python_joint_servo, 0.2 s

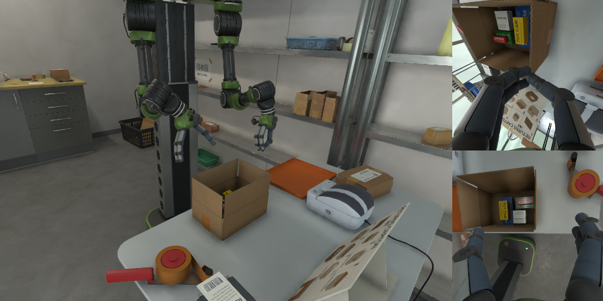R joints 12 7 108 55 -109 79, 541 -193 308, 34 19 -92, 24 -96 -11, 126, tips 0 -82 142, 12 81 142, -12 81 143. L joints -11 8 104 -16 -104 -72, 557 107 268, 29 -43 -86, -6 89 -46, 0, tips 0 6 145, 12 -3 146, -12 -3 146. Torso joints 718. Base. Camera 1298 -577 666, -76 52 -39, 55 84 4
right.servo_j([0.203, 0.124, 1.893, 0.952, -1.899, 1.382])
right.gripper.move(0.126)
right.move_thumb(0.000, -0.082, 0.142)
right.move_index(0.012, 0.081, 0.142)
right.move_middle(-0.012, 0.081, 0.143)
left.servo_j([-0.193, 0.147, 1.823, -0.287, -1.817, -1.258])
left.gripper.move(0.000)
left.move_thumb(0.000, 0.006, 0.145)
left.move_index(0.012, -0.003, 0.146)
left.move_middle(-0.012, -0.003, 0.146)
torso.move(0.718)
base.move(0.000, 0.000, 0.000)

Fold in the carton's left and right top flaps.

right.servo_j([0.113, 0.267, 1.579, 0.959, -1.902, 1.532])
right.move_thumb(0.000, -0.083, 0.142)
left.servo_j([-0.169, 0.220, 1.616, -0.310, -1.793, -1.281])
left.move_thumb(0.000, 0.005, 0.144)
left.move_index(0.012, -0.002, 0.145)
left.move_middle(-0.012, -0.002, 0.145)
